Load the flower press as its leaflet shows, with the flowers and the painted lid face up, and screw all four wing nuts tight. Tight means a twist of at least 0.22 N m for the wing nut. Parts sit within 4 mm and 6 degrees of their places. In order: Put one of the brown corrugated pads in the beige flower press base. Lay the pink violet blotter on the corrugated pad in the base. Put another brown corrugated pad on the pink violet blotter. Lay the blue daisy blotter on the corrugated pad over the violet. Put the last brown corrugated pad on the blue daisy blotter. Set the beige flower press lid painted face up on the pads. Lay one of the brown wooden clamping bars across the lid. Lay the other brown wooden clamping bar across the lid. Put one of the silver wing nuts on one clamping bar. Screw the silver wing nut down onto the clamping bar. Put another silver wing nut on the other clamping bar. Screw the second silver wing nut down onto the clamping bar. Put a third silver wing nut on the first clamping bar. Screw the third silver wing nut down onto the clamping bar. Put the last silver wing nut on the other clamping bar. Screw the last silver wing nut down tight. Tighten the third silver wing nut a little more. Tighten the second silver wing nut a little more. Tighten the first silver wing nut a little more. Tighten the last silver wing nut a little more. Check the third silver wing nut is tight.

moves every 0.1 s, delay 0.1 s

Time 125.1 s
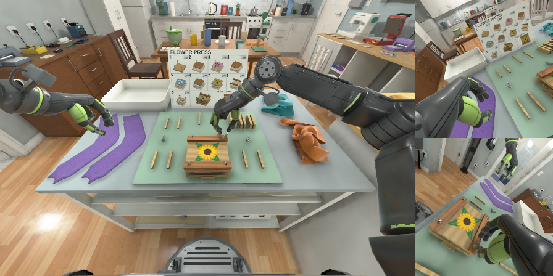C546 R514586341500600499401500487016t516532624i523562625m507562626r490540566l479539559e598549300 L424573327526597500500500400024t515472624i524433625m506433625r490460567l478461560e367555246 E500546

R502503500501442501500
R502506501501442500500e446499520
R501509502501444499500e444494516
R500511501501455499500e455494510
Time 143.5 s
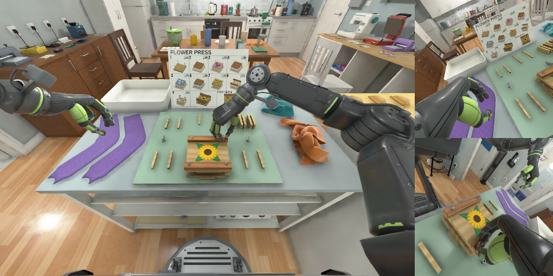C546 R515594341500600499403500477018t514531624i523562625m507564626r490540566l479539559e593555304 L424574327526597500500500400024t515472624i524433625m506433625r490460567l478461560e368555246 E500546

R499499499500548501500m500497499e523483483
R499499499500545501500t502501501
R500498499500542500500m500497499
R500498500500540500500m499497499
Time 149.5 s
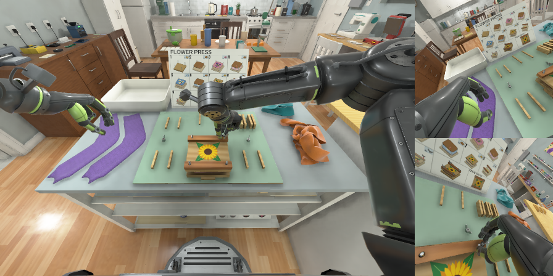C546 R514593342500600499550501587015t516532625i523562625m507561625r490540566l479539559e574526305 L424573327526597500500500400024t515472624i524433625m506433625r490460567l478461560e368555246 E500546

R502486496500444500500t499500500m500501500e550503481
R501488497501445500500t499499500e547510481
R501493498500449500500e539509482
R501495498500453501500e529511486
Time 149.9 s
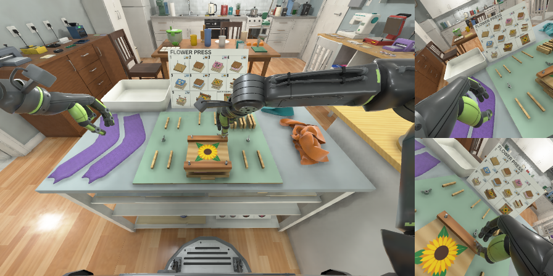C546 R514588341501600499473501596015t516532624i523562625m507562625r490540566l479539559e592527298 L424573327526597500500500400024t515472624i524433625m506433625r490460567l478461560e367555247 E500546

R502496498500456501500
R502498498500458501500
R502498499500459501500e510528502
R502499500500459501500e503541509
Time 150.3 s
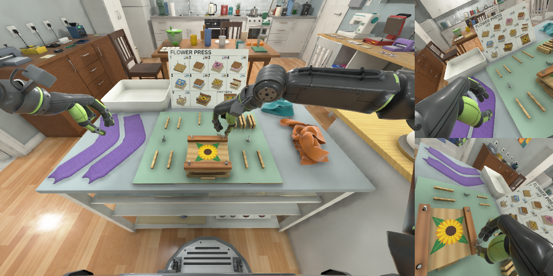C546 R514586341500600500416500554016t516532624i523562625m507562625r490540566l479539559e603537295 L424573327526597500500500400024t515472624i524433625m506433625r490460567l478461560e368555246 E500546

R503500499500458500500
R503501499500454500500
R503499499500449500500
R502501499500446500500
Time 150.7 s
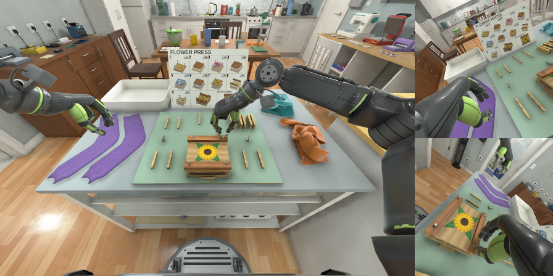C546 R515586341500600500401500489016t516532624i523562625m507562625r490540566l479539559e597550301 L424573327526597500500500400024t515472624i524433625m506433625r490460567l478461560e367555246 E500546

R502502500500444500500
R502504501500442500500
R501507501501441500500e444499519
R500510501501447500500e449494513
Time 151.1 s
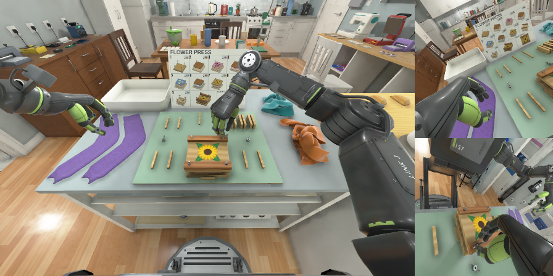C546 R515589341498600500443499418016t516532624i523562625m507562625r490540566l479539559e577553310 L424573327526597500500500400024t515472624i524433625m506433625r490460567l478461560e368555246 E500546

R501512501501460499500e462495507
R502512500501485498500
R502507499500520499500
R502503498500545499500e543505490
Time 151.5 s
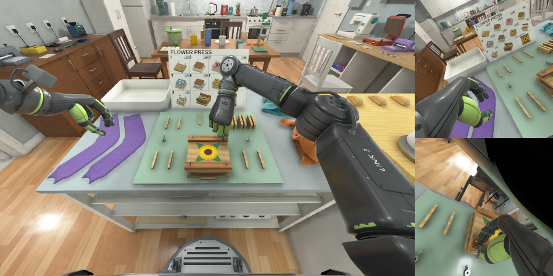C546 R515593342499600500469500405016t516532624i523562625m507562625r490540566l479539559e568552312 L424573327526597500500500400024t515472624i524433625m506433625r490460567l478461560e368555246 E500546

R502499497500553499500
R501498497500554500500
R500499498500555500500m499499500e550497477
R499498498500554500500m499498500 Le500503502
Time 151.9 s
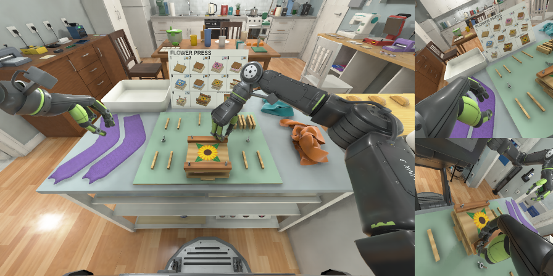C546 R515594341500600500407500463017t514531625i523562625m507564626r490540566l479539559e592554304 L424574327526597499500500400024t515472624i524433625m506433625r490460567l478461560e367555246 E500546

R499498499501551501500e535486478
R499499499501548501500
R499498499501544501500m500498499
R500499500500541501500
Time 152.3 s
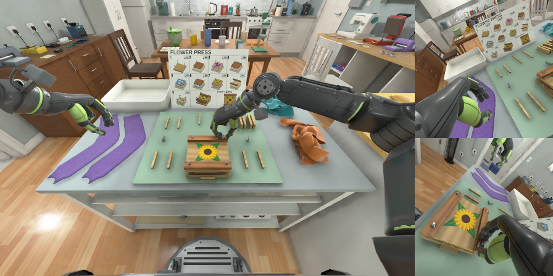C546 R514594341500600499403500525018t514531625i523562625m506564626r490540566l479539559e601549298 L424573327526597500500500400024t515472624i524433625m506433625r490460567l478461560e368555246 E500546

R500499500500539501500m500497499e502477494
R499498499501540500500m500497499e494473498
R499498499501540500500
R500499500500543500500t502502500e481481508
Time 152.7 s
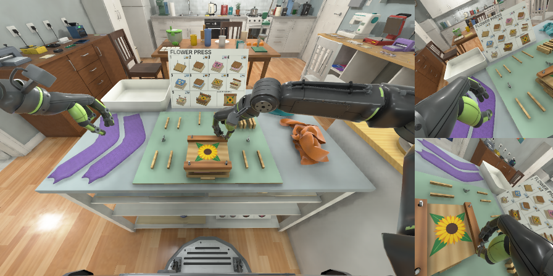C546 R514594341500600500439500579018t514530625i523562625m506563626r490540566l479539559e601537296 L424573327526597499500499400024t515472624i524433625m506433625r490460567l478461560e368555246 E500546

R500499500500547500500t503502499
R500499500500550500500m499496498e464484516
R500499501500552500500t503503499
R500498501500554500500e451490518
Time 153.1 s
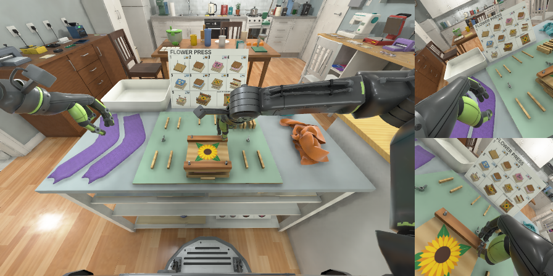C546 R514594342500600499497501600018t514530624i523562625m506563625r490540566l479539559e592532300 L424573327526597499500499400024t515472624i524433625m506433625r490460567l478461560e368555246 E500546

R501498500500555500500
R501498500500545499500t504504500
R500498499500523499500e477498505
Rm500496499
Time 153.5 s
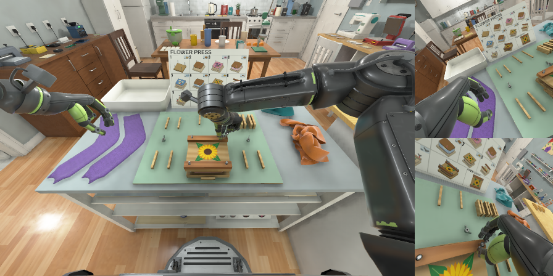C546 R514594343500600500561500579018t513530624i523562625m506563625r490540566l479539559e574530307 L424573327526597499500499400024t515472624i524433625m506433625r490460567l478461560e368555246 E500546

Rt505504499m500495498
R501499498499501500500t505504499
Rt505504499
Rm500494498
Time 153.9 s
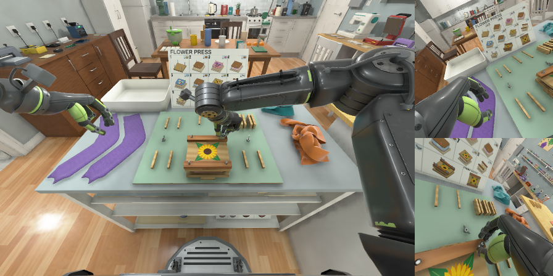C546 R514594342500600500563500578017t514531624i523562625m506564626r490540566l479539559e572529307 L424573327526597500500500400024t515472624i524433625m506433625r490460567l478461560e368555246 E500546

hold
R500498499500493500500t505504499
R500498498500478500500
R500496498500466500500t504504499m499494498
R500491498500463501500e533497488
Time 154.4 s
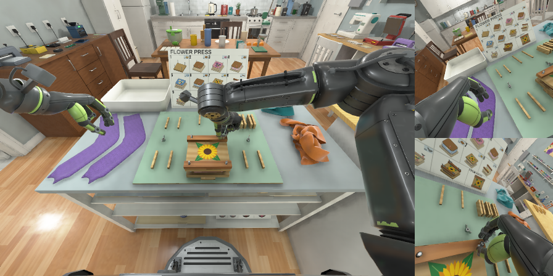C546 R514594342500600499551501586015t516532624i523562625m507562625r490540566l479539559e576529306 L424573327526597500500500400024t515472624i524433625m506433625r490460567l478461560e368555246 E500546

R501485498500465501500
R502482498501469500500t500501500m499500500
R504485499501476500500t497495501i500503500m500507501
R508491501500483500500t496494501
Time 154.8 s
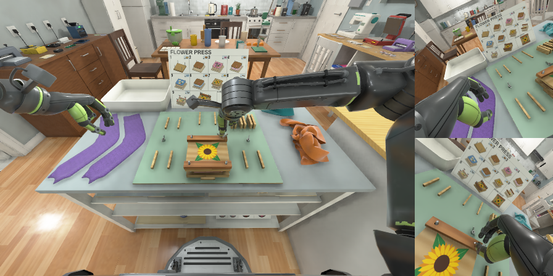C546 R514589342500600500501500600010t519535623i523562625m506558624r490540566l479539559e589529301 L424573327526597500500500400024t515472624i524433625m506433625r490460567l478461560e368555246 E500546

R513496503500485500500m501506501
R519498505500482501500
R524497506500477501500
R529497507500473500500
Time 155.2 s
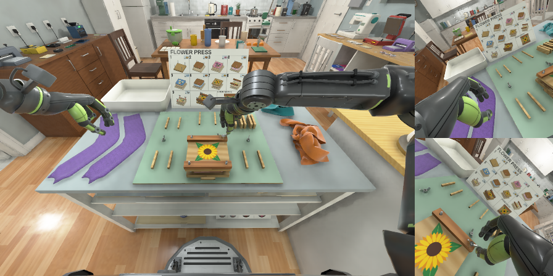C546 R520586344500600500470500595021t515529624i523565626m506565625r490540566l479539559e603533294 L424573327526597500500500400024t515472624i524433625m506433625r490460567l478461560e368555246 E500546

R532497508500469500500
R533496509500467500500
R533496509500467500500
R532497509500468500500
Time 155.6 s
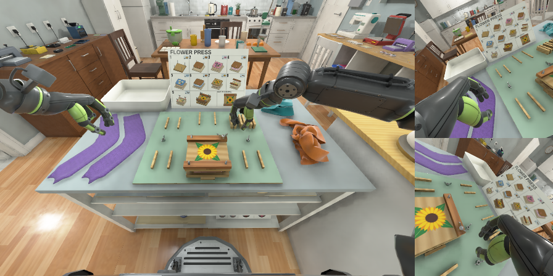C546 R533585348500600500431500572022t515529624i523565626m507565625r490540566l479539559e613541286 L424573327526597500500500400024t515472624i524433625m506433625r490460567l478461560e367555246 E500546

R530498508500470500500
R525503507500475500500e501510501
R519511505501480500500
R511525502501488500500
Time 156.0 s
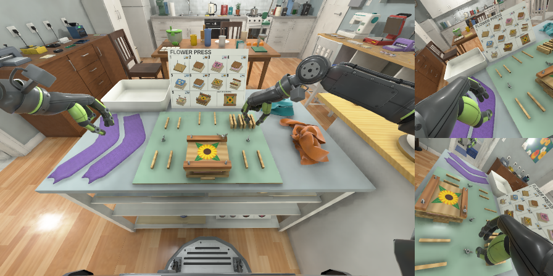C546 R543585351499600499410499543022t515529624i523565626m507565625r490540566l479539559e614545286 L424573327526597500500500400024t515472624i524433625m506433625r490460567l478461560e367555246 E500546

R505536500500495500500
R502535500500498499500
R501527499
R500514499
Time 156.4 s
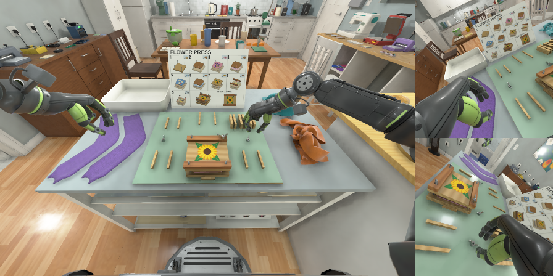C546 R546598352499600500405499532022t515529624i523565626m507565625r490540566l479539559e615552287 L424573327526597500500500400024t515472624i524433625m506433625r490460567l478461560e367555246 E500546

hold
hold
R500500499
R496507500e498499502
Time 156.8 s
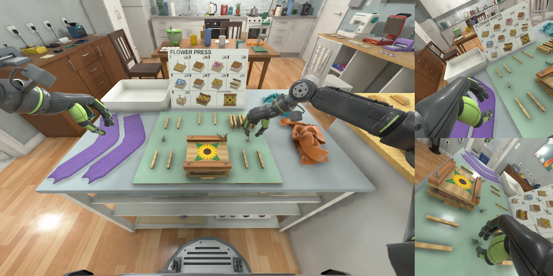C546 R546602352499600500405499532022t515529624i523565626m507565625r490540566l479539559e615554287 L424573327526597500500500400024t515472624i524433625m506433625r490460567l478461560e367555246 E500546

R492515501
R493518501
R498519500499501501500t500506500i500495500m500495500
R500511499
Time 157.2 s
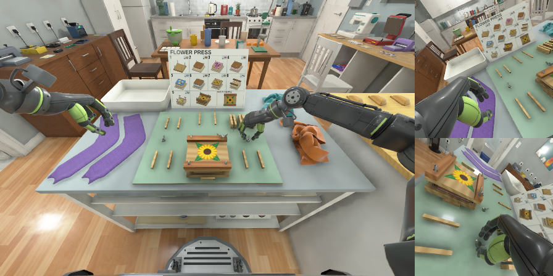C546 R544609353499600499405499532020t515530625i523564626m507564625r490540566l479539559e613556288 L424573327526597500500500400024t515472624i524433625m506433625r490460567l478461560e368555246 E500546

R500503499500500500500i500494500m500495500
Rt500505500i500494500m500495500
Rt500505500i500494500m500495500
Rt500505500i500494500m500495500
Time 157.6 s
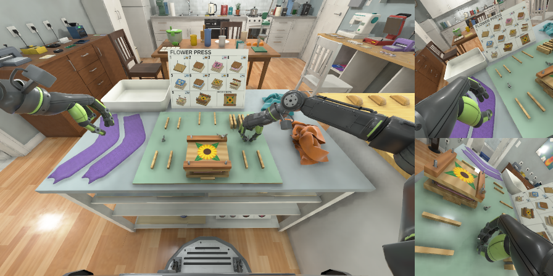C546 R543610353499600499405499532008t515535625i524557626m507558626r490540566l479539559e613556289 L424573327526597500500500400024t515472624i524433625m506433625r490460567l478461560e367555246 E500546

R501500499t500501499i500494499m500500499
Rt500506498i500498499m499497499
Rt501510497i499497499m499496498r500500497l500500498
Rt501508498i499500499m500496499l501500497
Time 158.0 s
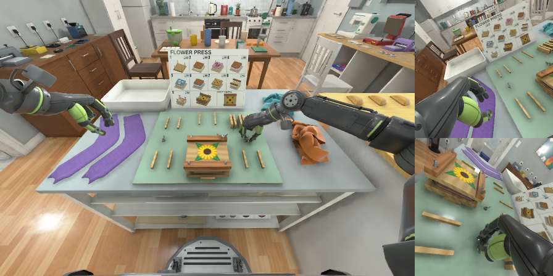C546 R543610353499600499405499532006t515535625i524555626m506558626r490540565l479539559e613556288 L424573327526597500500500400024t515472624i524433625m506433625r490460567l478461560e367555246 E500546

R501498499t501508498i499498499r500500497
R500487499i499497498m500496498r500500497l501501497
R500472500t500507498i500497499r500500497
R500457500t500506498r500501498e500482499
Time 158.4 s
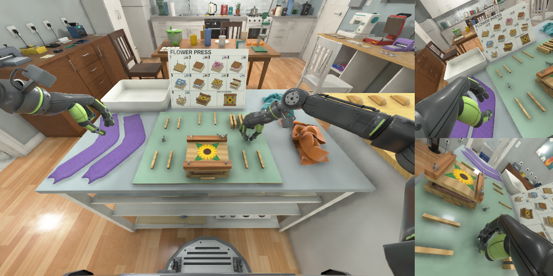C546 R543607353499600499405499532006t515536625i524555625m506558626r490540562l479540556e613556288 L424573327526597499500499400024t515472624i524433625m506433625r490460567l478461560e367555246 E500546

R500449498501499500500l500501499e500478498
R494448490501495500500r500501499e498480500
R486455480500489500500e496484502
R476473467500482500500e496491503
